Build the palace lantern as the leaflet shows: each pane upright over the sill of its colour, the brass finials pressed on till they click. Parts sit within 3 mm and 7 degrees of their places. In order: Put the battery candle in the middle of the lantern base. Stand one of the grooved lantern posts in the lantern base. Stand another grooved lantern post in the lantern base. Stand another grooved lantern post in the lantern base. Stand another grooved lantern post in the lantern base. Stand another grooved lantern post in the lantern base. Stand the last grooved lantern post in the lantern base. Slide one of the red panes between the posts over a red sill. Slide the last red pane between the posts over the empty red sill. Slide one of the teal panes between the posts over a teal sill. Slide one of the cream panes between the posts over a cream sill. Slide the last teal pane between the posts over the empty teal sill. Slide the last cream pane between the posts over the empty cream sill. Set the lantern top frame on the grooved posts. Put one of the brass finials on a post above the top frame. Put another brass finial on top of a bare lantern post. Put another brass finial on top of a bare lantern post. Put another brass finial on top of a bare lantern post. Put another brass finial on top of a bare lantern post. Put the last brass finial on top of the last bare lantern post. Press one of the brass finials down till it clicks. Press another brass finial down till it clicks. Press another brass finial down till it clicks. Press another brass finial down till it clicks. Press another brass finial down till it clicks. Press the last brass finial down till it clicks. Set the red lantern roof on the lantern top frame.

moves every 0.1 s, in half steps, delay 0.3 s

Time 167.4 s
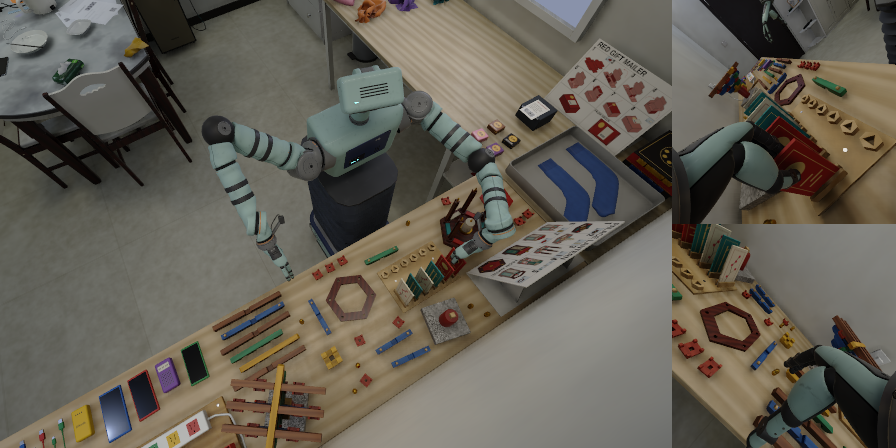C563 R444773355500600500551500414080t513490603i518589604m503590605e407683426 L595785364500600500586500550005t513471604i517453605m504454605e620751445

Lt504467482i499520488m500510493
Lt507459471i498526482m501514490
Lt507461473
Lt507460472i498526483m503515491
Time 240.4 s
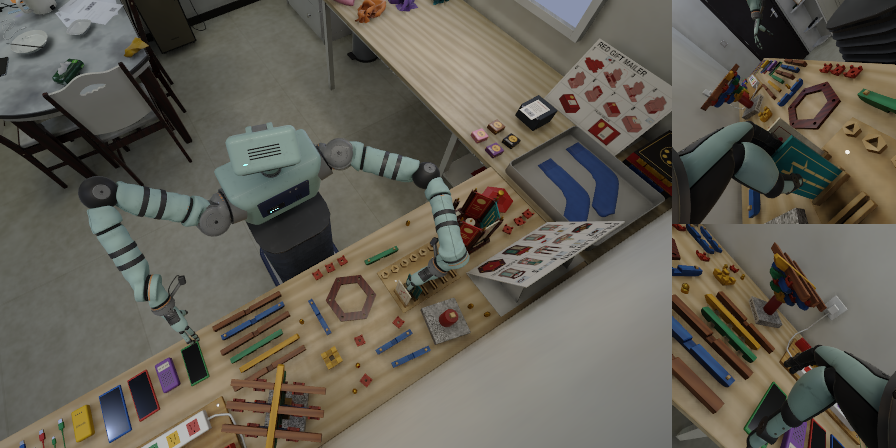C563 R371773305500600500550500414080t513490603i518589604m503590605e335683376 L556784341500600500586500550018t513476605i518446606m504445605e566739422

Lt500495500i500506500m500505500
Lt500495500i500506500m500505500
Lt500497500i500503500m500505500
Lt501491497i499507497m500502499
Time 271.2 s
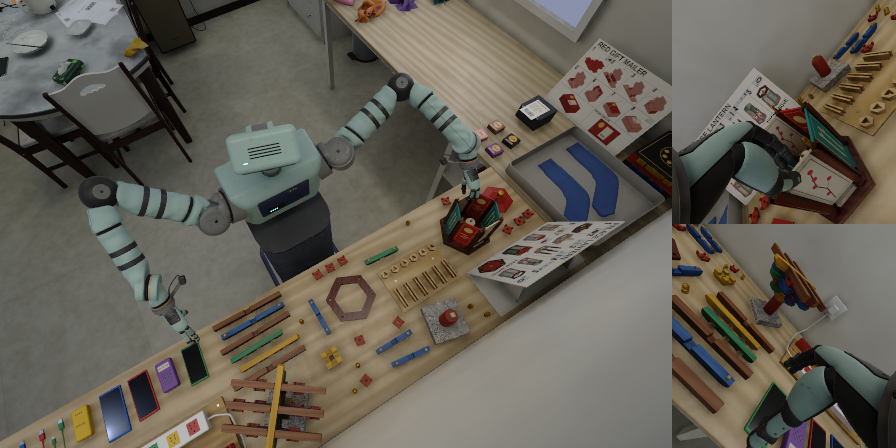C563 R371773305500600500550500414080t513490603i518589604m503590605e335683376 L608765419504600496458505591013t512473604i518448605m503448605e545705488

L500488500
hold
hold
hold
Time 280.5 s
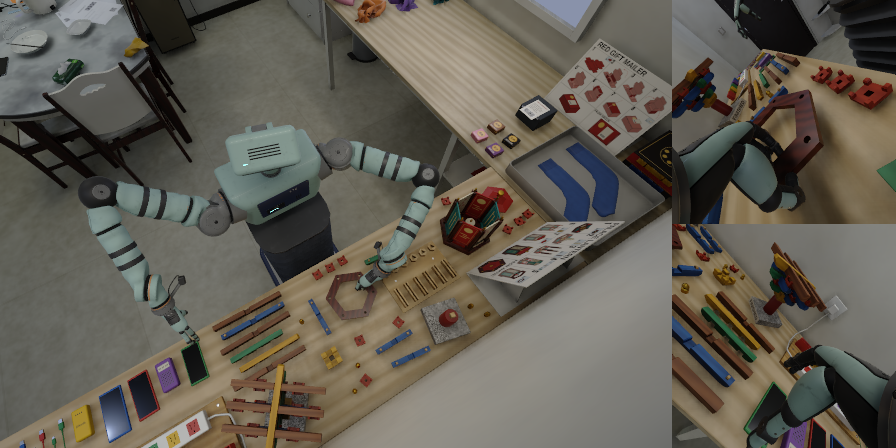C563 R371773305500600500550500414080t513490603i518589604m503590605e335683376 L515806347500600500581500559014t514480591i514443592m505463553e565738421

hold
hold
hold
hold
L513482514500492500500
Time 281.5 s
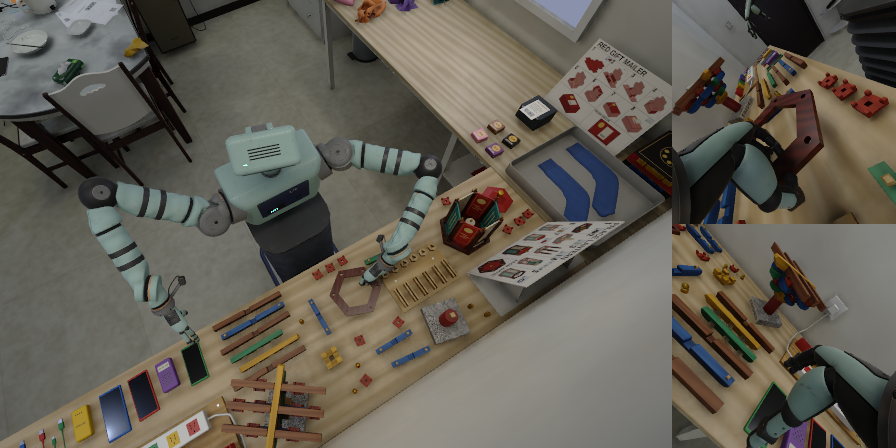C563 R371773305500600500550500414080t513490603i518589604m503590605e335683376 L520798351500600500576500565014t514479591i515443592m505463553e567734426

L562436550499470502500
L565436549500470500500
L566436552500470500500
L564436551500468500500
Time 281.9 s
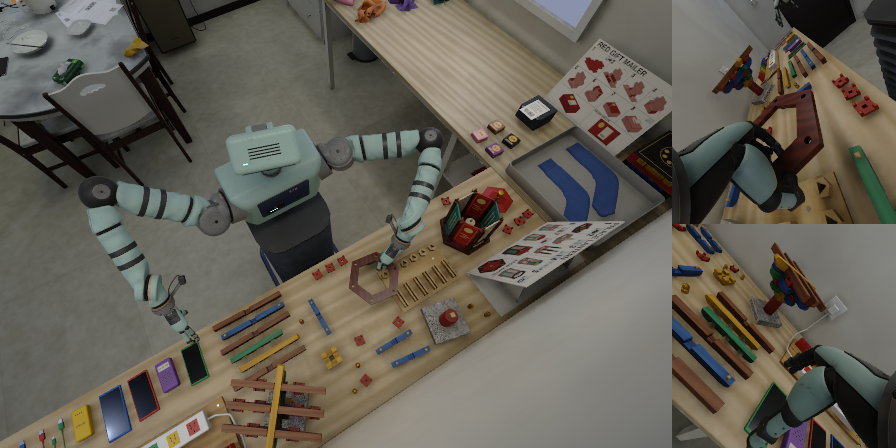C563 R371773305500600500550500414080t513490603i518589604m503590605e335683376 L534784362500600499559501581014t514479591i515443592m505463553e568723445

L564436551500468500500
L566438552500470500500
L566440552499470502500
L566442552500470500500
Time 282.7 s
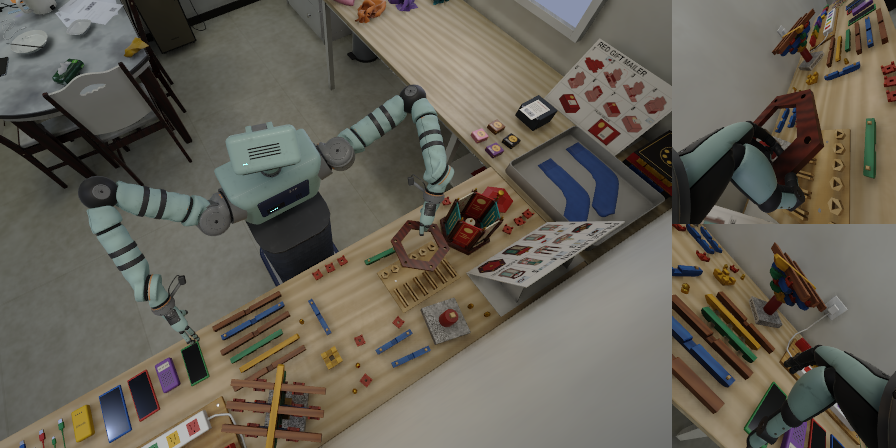C563 R371773305500600500550500414080t513490603i518589604m503590605e335683376 L563758384500600499515501599014t514479591i515443592m505463553e555707477

L580500563500470500500
L580504563500468500500
L578508562501468498500
L578510562501470498500i504519488
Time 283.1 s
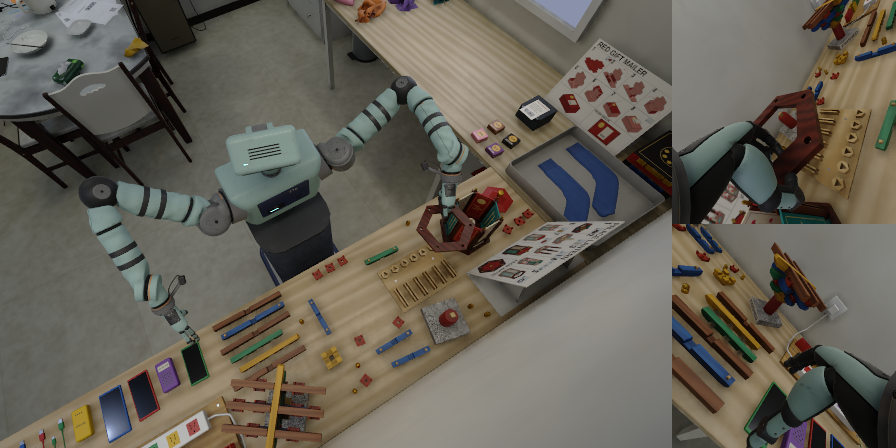C563 R371773305500600500550500414080t513490603i518589604m503590605e335683376 L581753397500600497491503600014t514479591i515443592m505463553e548706485

L576516561501470498500
L570520556498470499500
L550528539498474499500
L528534521501480498500
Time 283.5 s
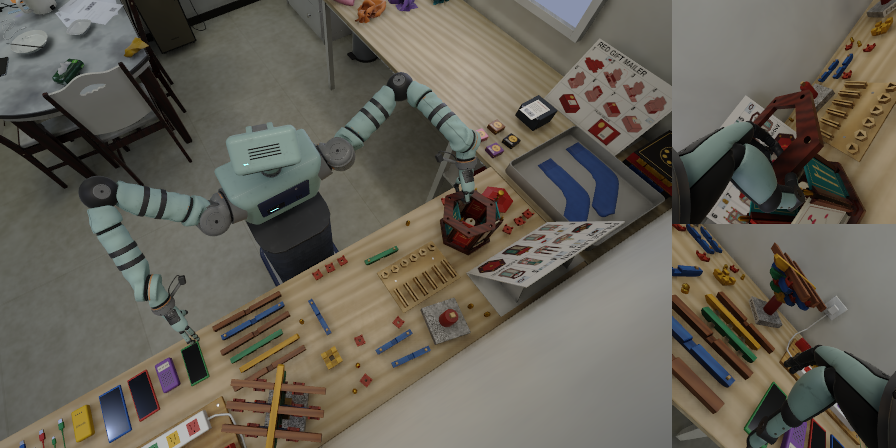C563 R371773305500600500550500414080t513490603i518589604m503590605e335683376 L599756411500600498467502594014t514480591i514443592m505463553e545705488

L509520509501488498500
L499504502
hold
L497496501
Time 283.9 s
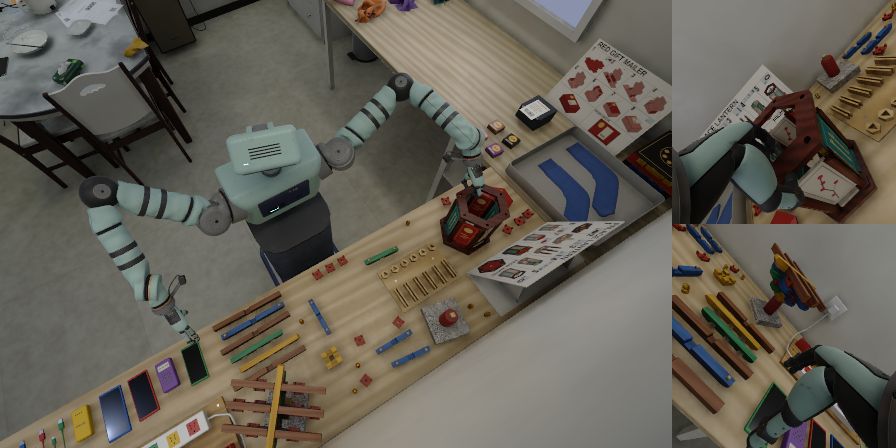C563 R371773305500600500550500414080t513490603i518589604m503590605e335683376 L609763419500600497451502587014t514480591i514443592m505463553e545705488

hold
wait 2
L496496500
hold
hold
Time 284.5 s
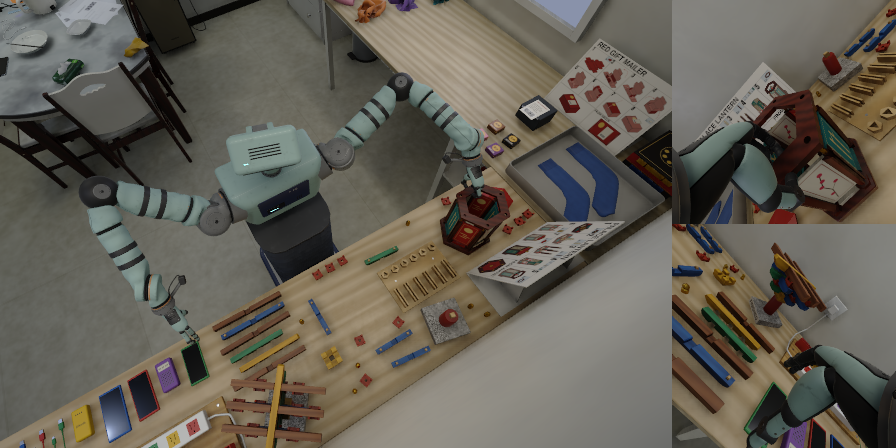C563 R371773305500600500550500414080t513490603i518589604m503590605e335683376 L609763419501600497450503587014t514480591i514443592m505463553e545704488

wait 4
L497502501
L497508501498502499500
L500508500
L500506500
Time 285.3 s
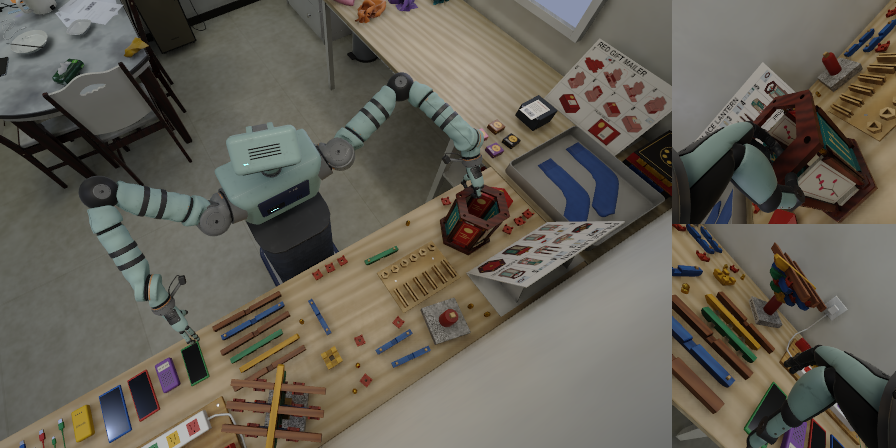C563 R371773305500600500550500414080t513490603i518589604m503590605e335683376 L608763419501600497450503587014t514480591i514443592m505463553e545704488

L497504501500500500500
L496502503
hold
L499498502
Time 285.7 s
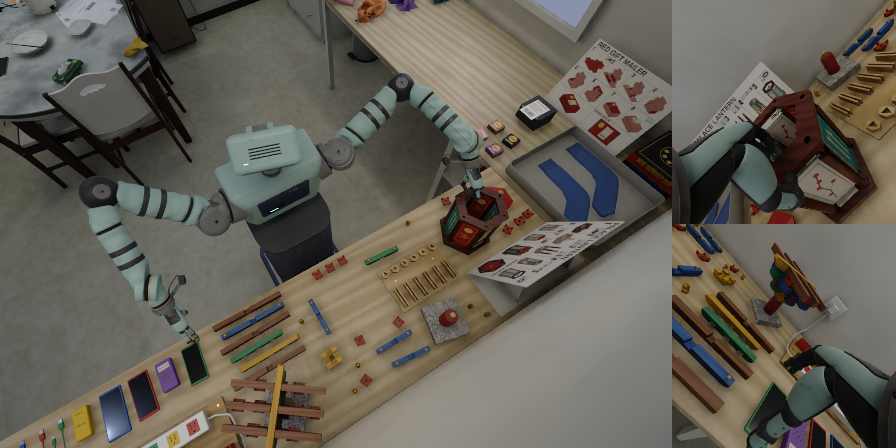C563 R371773305500600500550500414080t513490603i518589604m503590605e335683376 L609766418501600497451503587014t514480591i514443592m505463553e546705488

hold
hold
hold
hold
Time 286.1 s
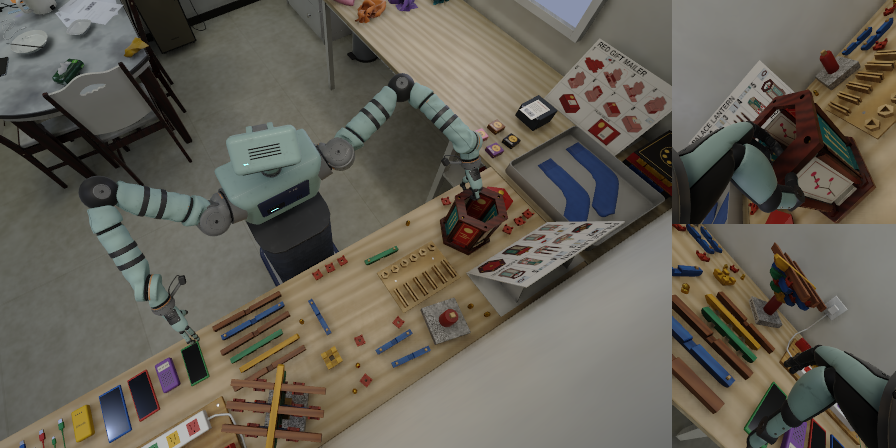C563 R371773305500600500550500414080t513490603i518589604m503590605e335683376 L609767419500600497451503587014t514480591i514443592m505463553e546705488

hold
L497498501
L497500501
L497504501
L497506501
L497504501
L497504501
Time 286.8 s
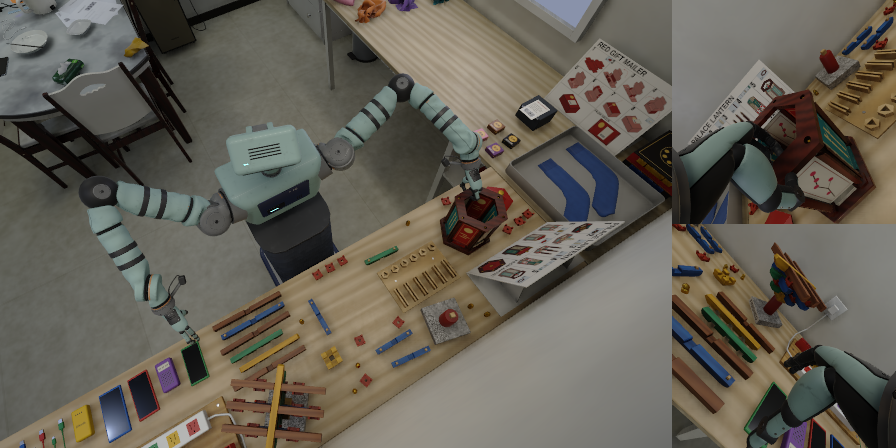C563 R371773305500600500550500414080t513490603i518589604m503590605e335683376 L609767419500600497451503587014t514480591i514443592m505463553e546705488

L497506501
L497506501
L499502502
L499498502
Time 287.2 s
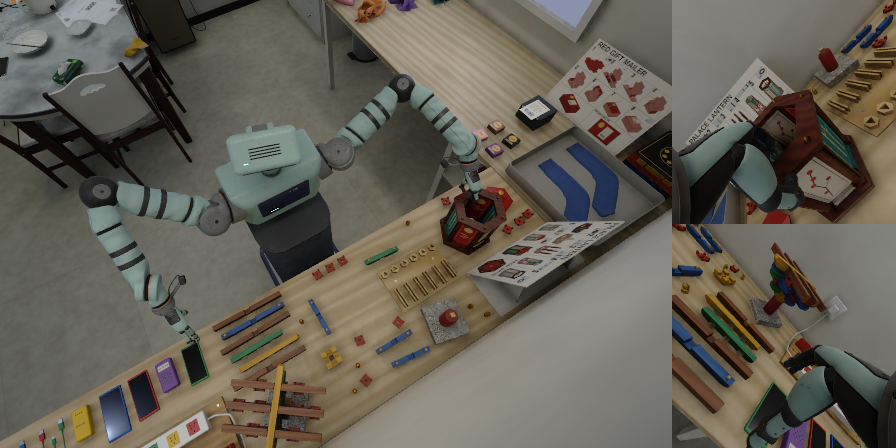C563 R371773305500600500550500414080t513490603i518589604m503590605e335683376 L608769418501600497451503587014t514480591i514443592m505463553e546705487

L497498501
hold
hold
hold
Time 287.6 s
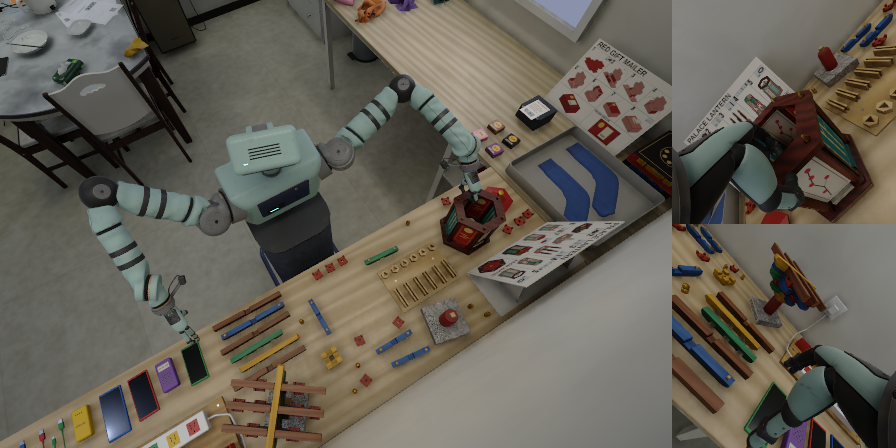C563 R371773305500600500550500414080t513490603i518589604m503590605e335683376 L608770419500600497451503587014t514480591i514443592m505463553e547705487

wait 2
Lt500491497i502511495
Lt500499500i500501500
Lt500501500i500499500
Lt500502500i500498500
Lt500503500i500498500
Lt500503500i500498500
Lt499506500i499493499m500501503
Lt499504500i499495499m500500505
Lm500500505
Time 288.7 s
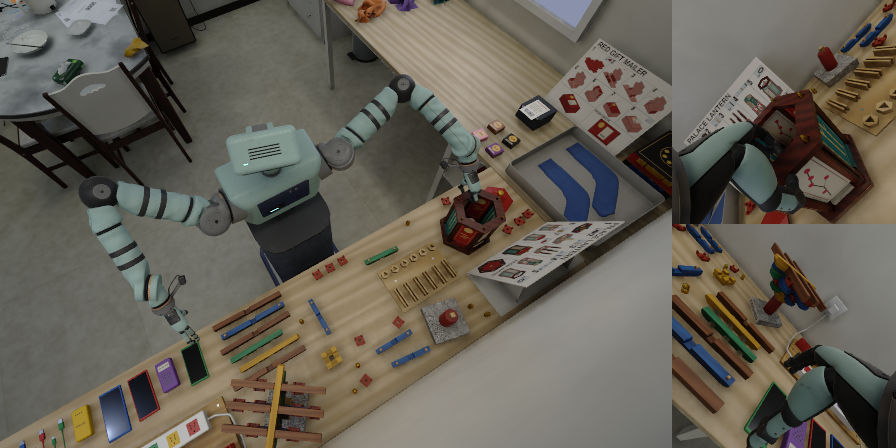C563 R371773305500600500550500414080t513490603i518589604m503590605e335683376 L608771418501600497451503587018t514482591i514441592m505463553e547705487

Lm500500505
Lm500500504
Lm500500503
Lm500500502
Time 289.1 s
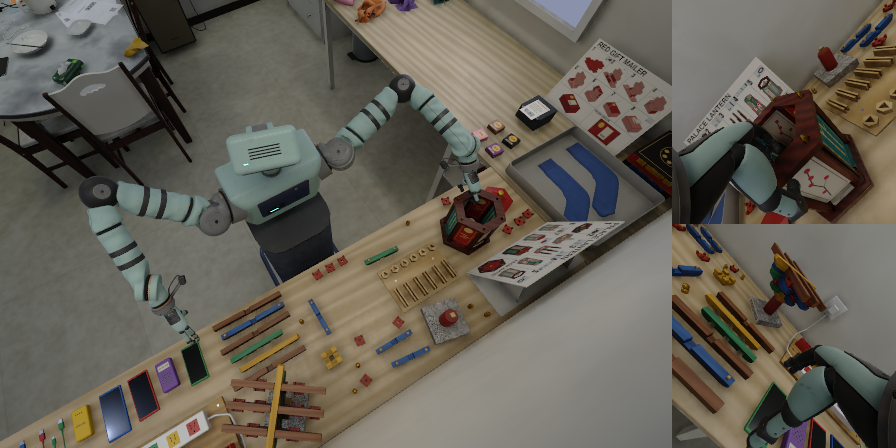C563 R371773305500600500550500414080t513490603i518589604m503590605e335683376 L608771418501600497451503587025t513486591i513435592m505463558e547705487

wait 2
L499480502
L499460502
L497442501
L497430501e493500510
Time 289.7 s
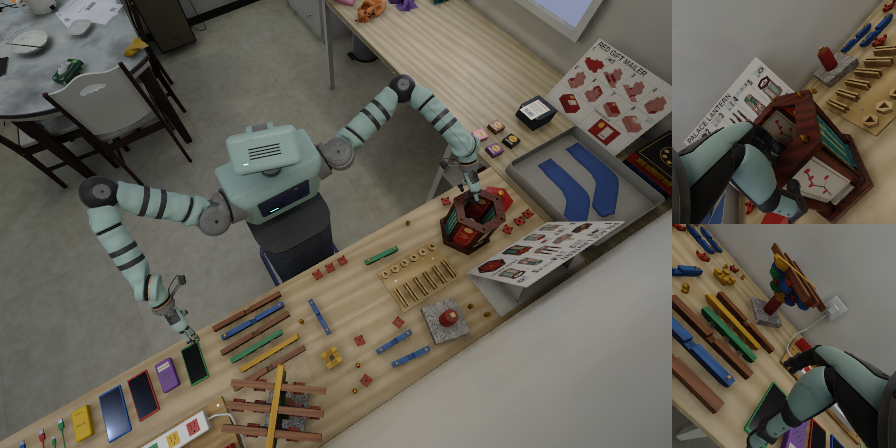C563 R371773305500600500550500414080t513490603i518589604m503590605e335683376 L608770418501600497451503587025t513486591i513435592m505463562e546705487

L499438502
L499456502
L499476502
hold
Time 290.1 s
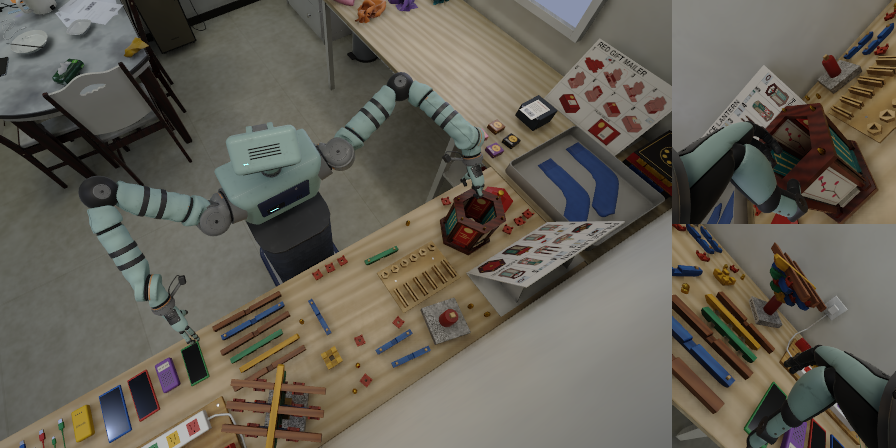C563 R371773305500600500550500414080t513490603i518589604m503590605e335683376 L608759418501600497451503587025t513486591i513435592m505463562e545705489

hold
L497496501
L497496501
hold
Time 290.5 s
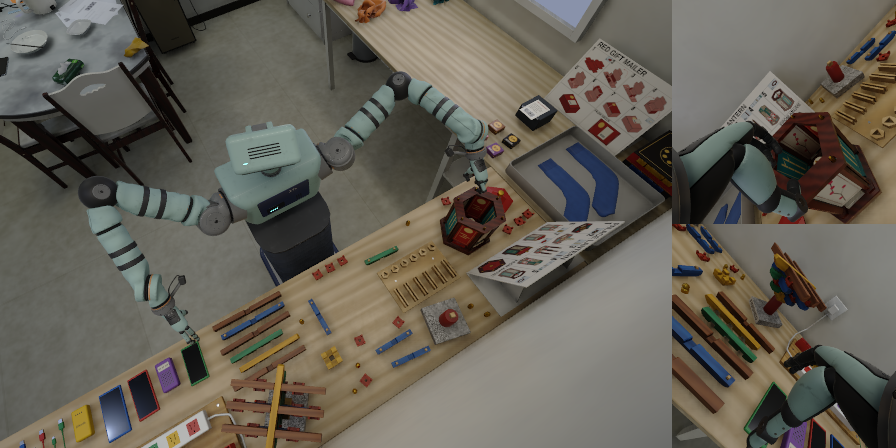C563 R371773305500600500550500414080t513490603i518589604m503590605e335683376 L608753418501600497451503587025t513486591i513435592m505463562e544704489

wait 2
B500499497
B499495486
B498489472
B497483459
B496479448
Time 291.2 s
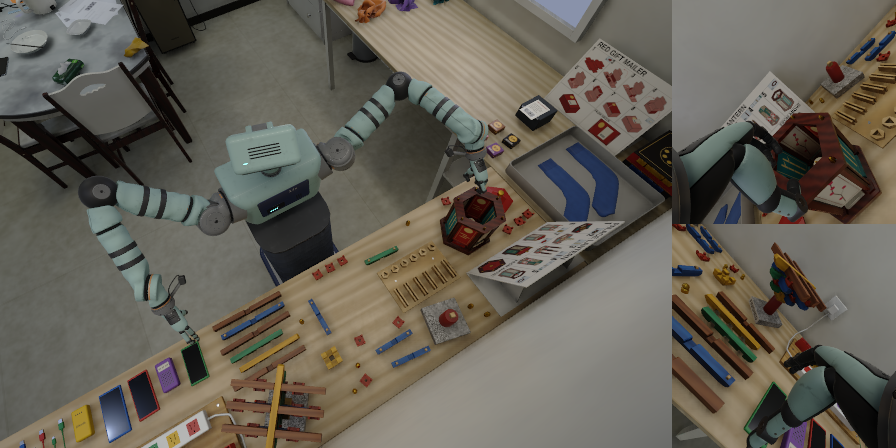C563 R371773305500600500550500413080t513490603i518589604m503590605e335683376 L608754418500600497451503587025t513486591i513435592m505463562e544704489

B494476438
B494474432
B494473429
B494473430
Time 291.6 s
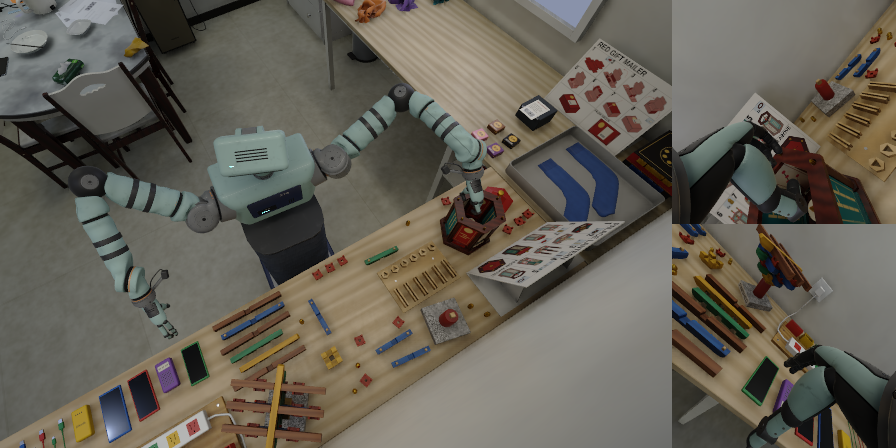C563 R350773311500600500539500408080t513490603i518589604m503590605e322683386 L599754394500600497462503593025t513486591i513435592m505463562e544704473

B494474434
B494477440
B495481449
B497485461
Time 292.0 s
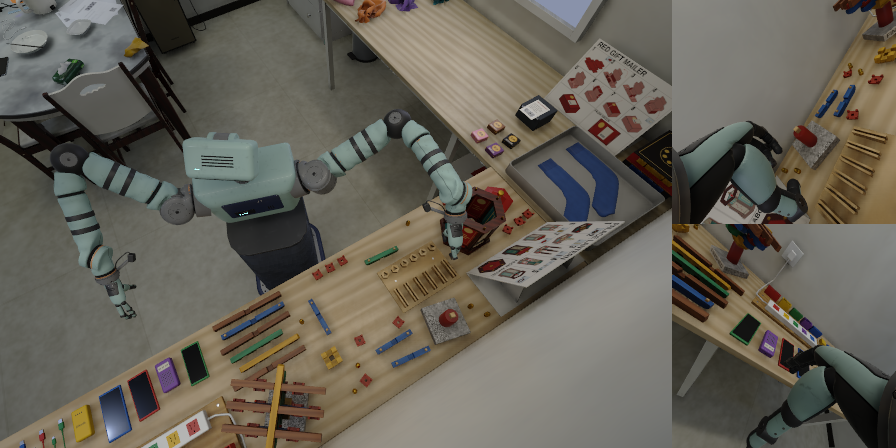C563 R314773328500600500519500402080t513490603i518589604m503590605e303683407 L575753356499600497483503598025t513486591i513435592m505463562e538704444

B498490475
B499496489
hold
hold
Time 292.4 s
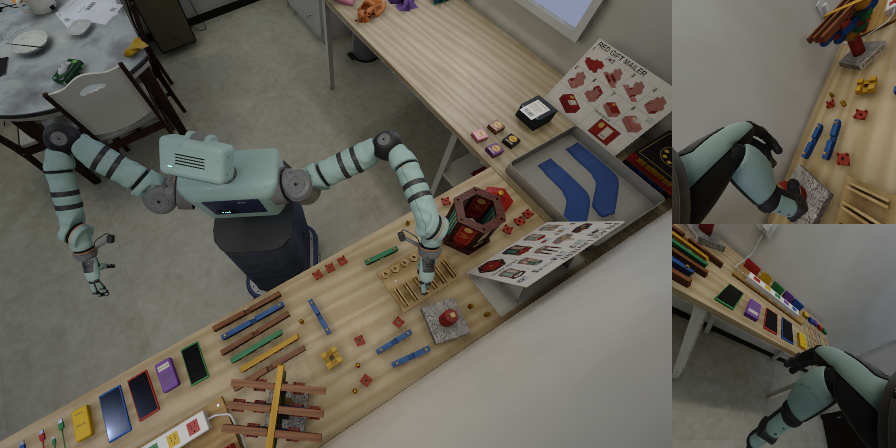C563 R290773346500600500503500400080t513490603i518589604m503590605e293683425 L552753332499600497499503600025t513486591i513435592m505463562e530704425

hold
hold
hold
hold
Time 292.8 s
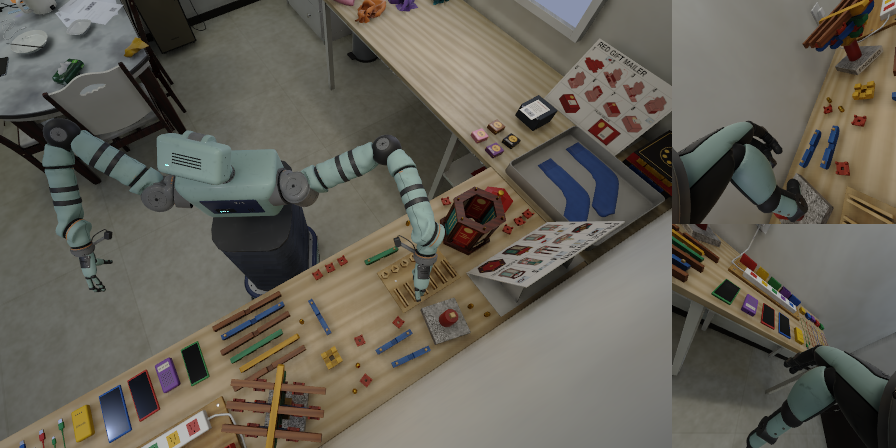C563 R288773348500600500501500400080t513490603i518589604m503590605e291683428 L550754329499600497501503600025t513486591i513435592m505463562e529704422

hold
hold
Li500499501m500500501
Lt501503505i500495507m500500508
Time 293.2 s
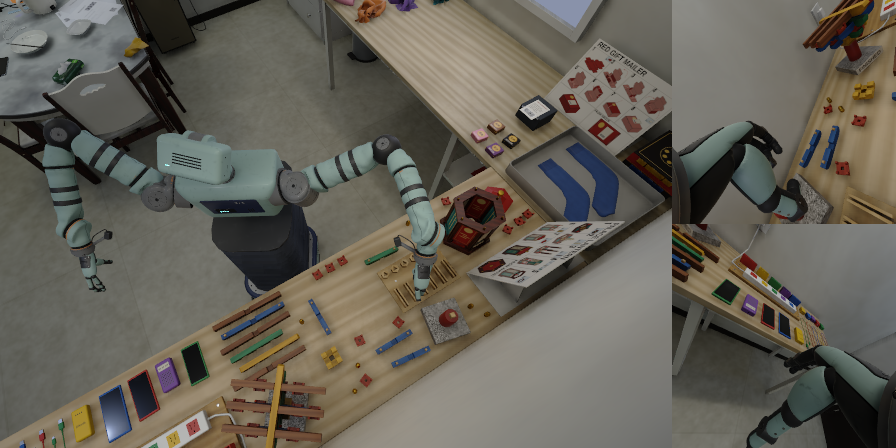C563 R288773348500600500501500400080t513490603i518589604m503590605e292683428 L550753329499600497501503600025t513486591i513435592m505463562e529704422

Lt501511512i501486513m499491527
Lt501519512i502483511m498466539
Lt500520507i504483505m499455533
Li502491501m499458516
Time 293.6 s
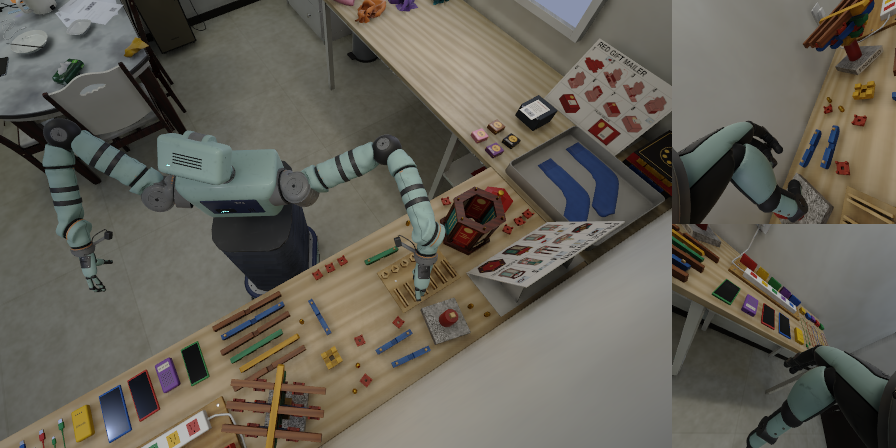C563 R288773348500600500501500400080t513490603i518589604m503590605e292683428 L550753329499600497501503600028t513488594i513431597m505464567e529704422

Lt499506499i503495499m500475502
Lm500488499
hold
hold
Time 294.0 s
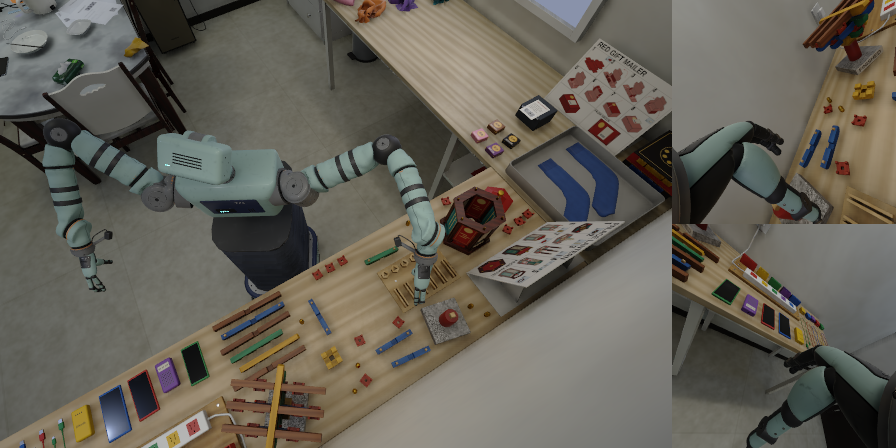C563 R288773348500600500501500400080t513490603i518589604m503590605e292683428 L550753329499600497501503600081t514509604i516411604m503418606e529704422

Li500497499
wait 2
L485506481500498500500t500490501i500505500m500506500
L470516458t500484501i500511500m500511500
L458524438500496500500t500484501i500511500m500513500
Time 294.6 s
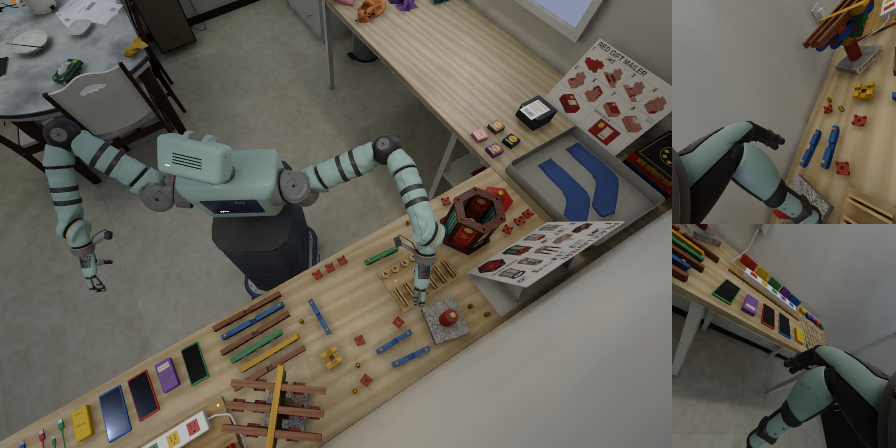C563 R288773348500600500501500400080t513490603i518589604m503590605e292683428 L550753329499600497501503600081t513510603i518413605m503410605e529704422

L447530424500494500500t500487500i500507499m500512500
L443534419501494498500t500486500i500508499m500512500
L442536421501494498500t500488500i500511500m500512500
L443540422500494500500t500495500i500512500m500512500
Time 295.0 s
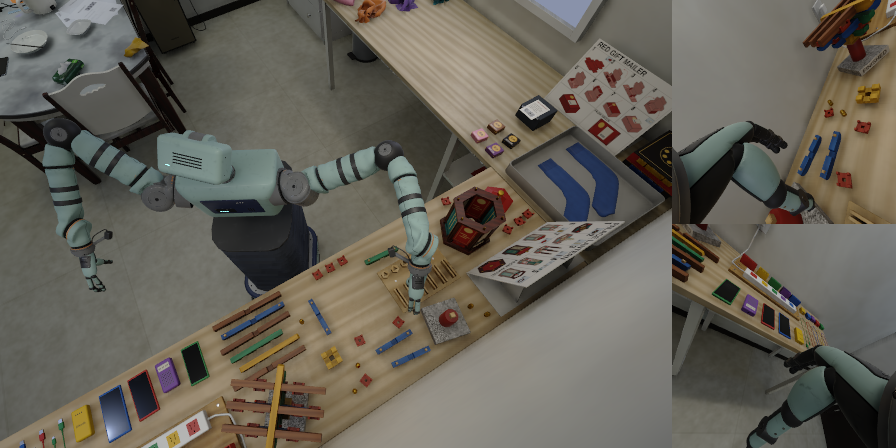C563 R288773348500600500501500400080t513490603i518589604m503590605e291683427 L544757320499600497499503600062t513497604i517423606m503420605e531705415

L445542423500494500500t500497500i500507500m500505500
L445546423498494499500t500498500i500505500m500505500
L447548424498494499500t500497500m500501500
L449550424500494500500t501487497i500509498m500505499e479538413
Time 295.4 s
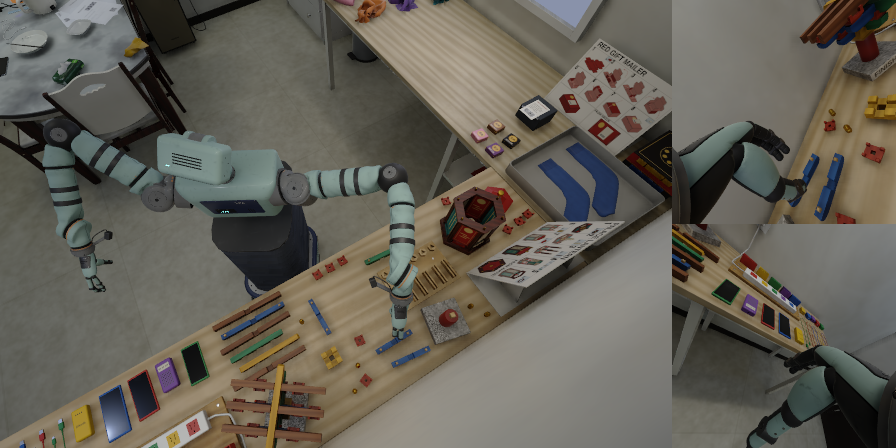C563 R288773348500600500501500400080t513490603i518589604m503590605e292683428 L530768300499600499493501600034t513483604i517436605m503437605e533713394

L449554424500494500500t500499500i500502500m500501500
L450556427499494497500t500490497i500508498m500505499
L451556428499494497500t499505501i500497501m500500501
L451558428498494499500
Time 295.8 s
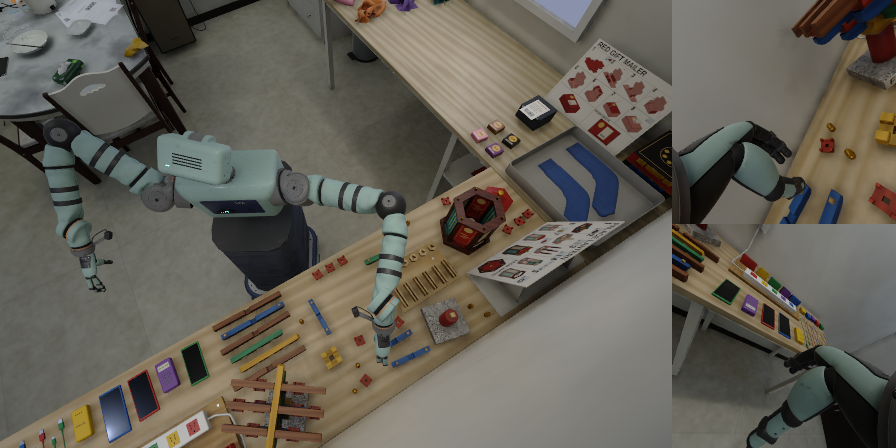C563 R288773348500600500501500400080t513490603i518589604m503590605e292683428 L520778284499600500489500599026t513479604i517441605m503439605e531720380

L454558432498494499500
L463548445m500499500
L473534461501496498500
L485516481t500501500
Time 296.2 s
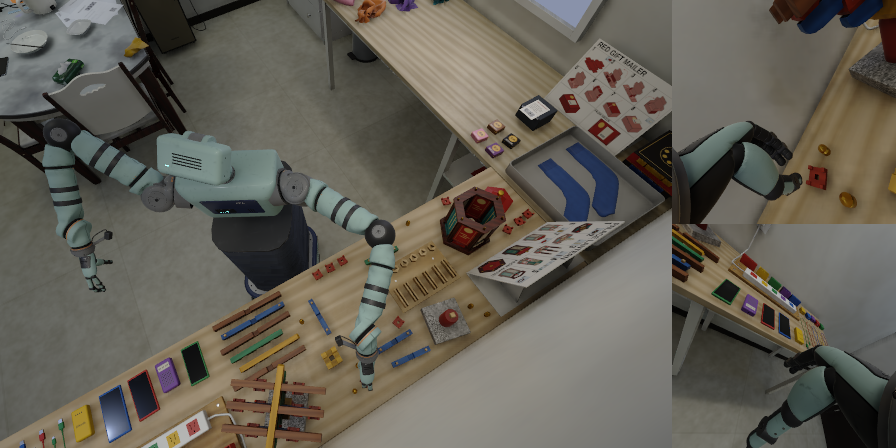C563 R288773348500600500501500400080t513490603i518589604m503590605e292683428 L509791268499600500485500599023t513478604i517442605m503441605e522730361

hold
L502496501
hold
hold
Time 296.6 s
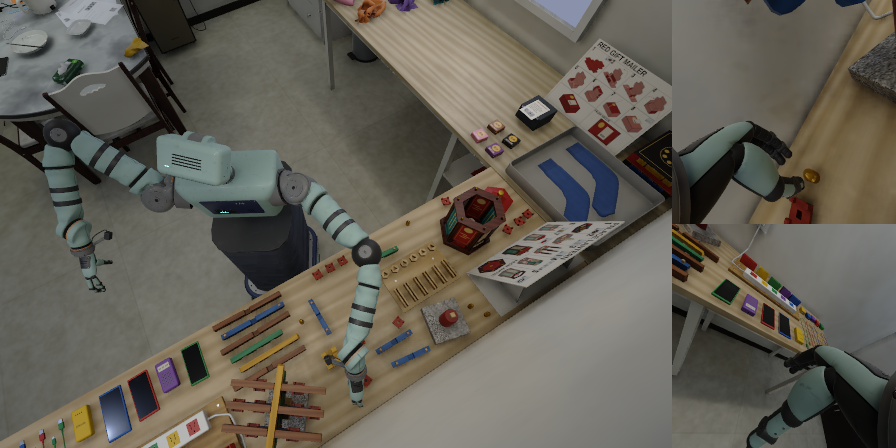C563 R288773348500600500501500400080t513490603i518589604m503590605e292683428 L502800258500600501482499598027t512480604i517441605m503441605e513737352

hold
hold
hold
L503496504
hold
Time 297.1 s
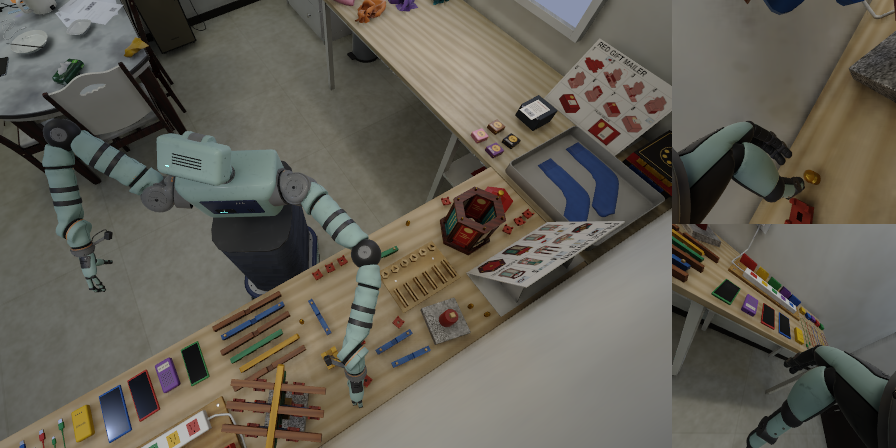C563 R288773348500600500501500400080t513490603i518589604m503590605e292683428 L502800258500600501482499598028t512481604i517441605m503441605e513737351

hold
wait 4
L498510504
L496526503
L498538504498500499500
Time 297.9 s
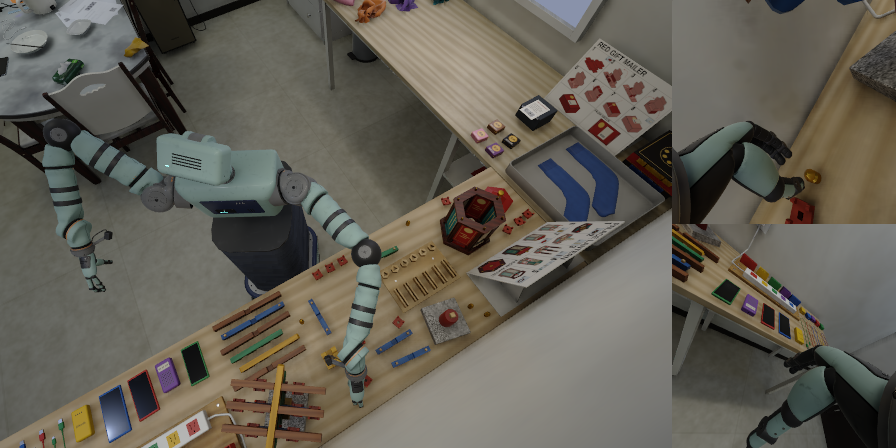C563 R288773348500600500501500400080t513490603i518589604m503590605e292683428 L503800258500600501482499598028t512481604i517441605m503441605e513737352

L500542504
L501532503
L501522503
L499510502
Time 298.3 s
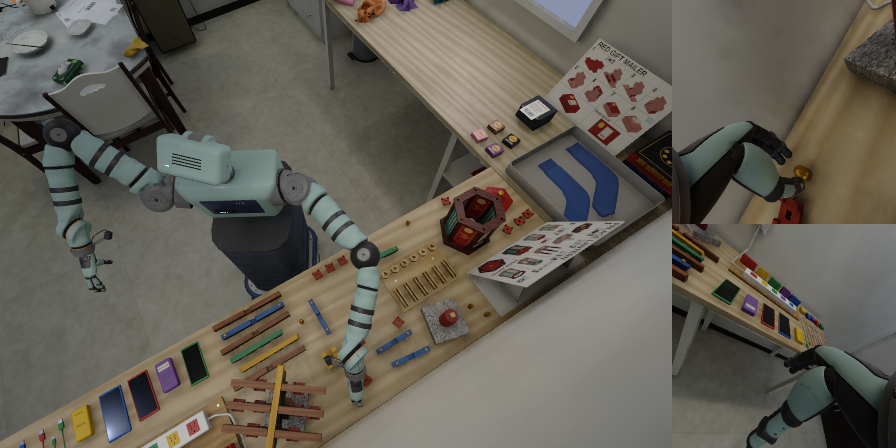C563 R288773348500600500501500400080t513490603i518589604m503590605e292683428 L502807258500600500482500598028t512481604i517441605m503440605e512740351

hold
hold
Lt500498500i500503500m500503500
Lt500496500i500506500m500505500
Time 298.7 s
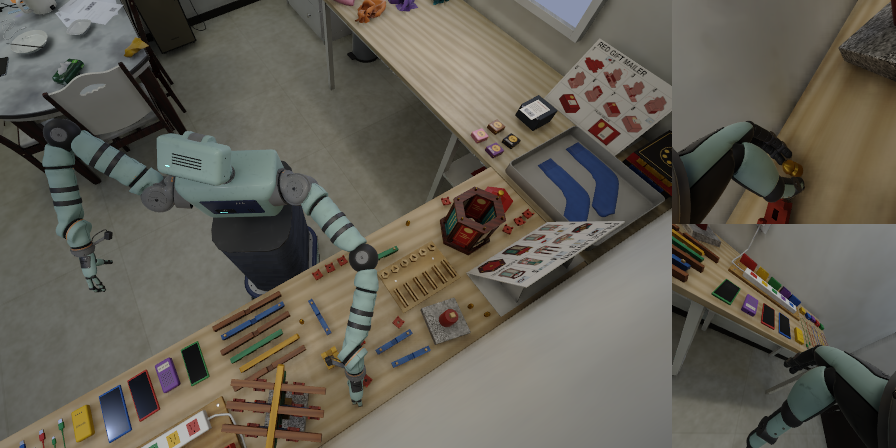C563 R288773348500600500501500400080t513490603i518589604m503590605e292683428 L502812258500600500482500598028t512481604i517441605m503440605e511744351

Lt500496500m500505500
Lt500496500i500506500m500505500
Lt500496500i500506500m500505500
Li500506500m500505500
Lt500497501i500506500m500505500
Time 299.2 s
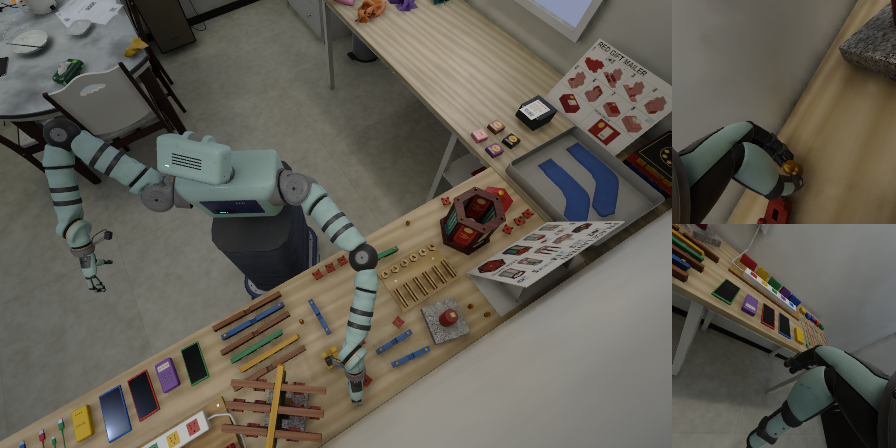C563 R288773348500600500501500400080t513490603i518589604m503590605e292683428 L502812258500600500482500598019t512477604i517446606m503445605e511744351

Lt500501501i500502500m500505500
Lt500501500m500506500
Li500500499m500506500
Lt500494499i500504499m500500499
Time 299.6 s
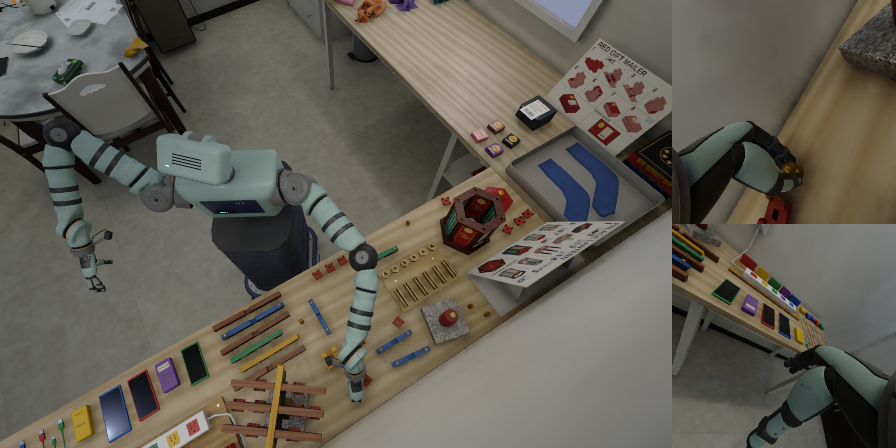C563 R288773348500600500501500400080t513490603i518589604m503590605e292683428 L502811258500600500482500598011t512475605i518452606m503451606e511744351

Lt501489498i500506499m500500499
Li500505499
Lt500493498
Lt500495499m500502499
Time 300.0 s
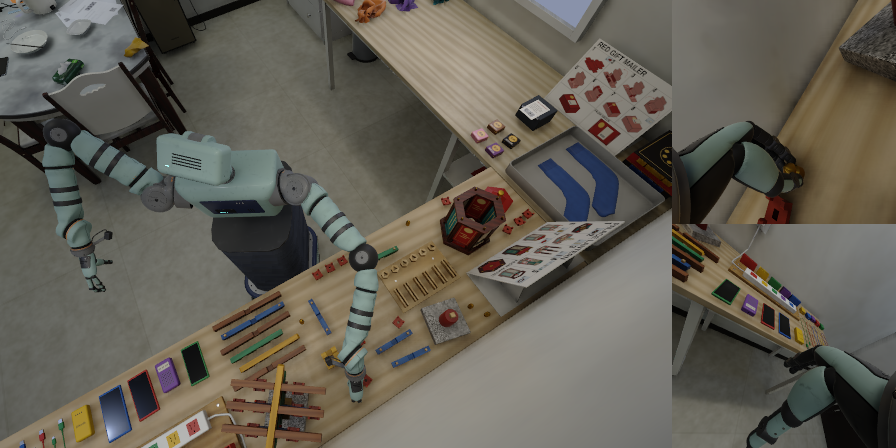C563 R288773348500600500501500400080t513490603i518589604m503590605e292683428 L502811258500600500482500598009t513475605i518453606m503454606e511744351

hold
hold
L499470502e503480499
L499442502
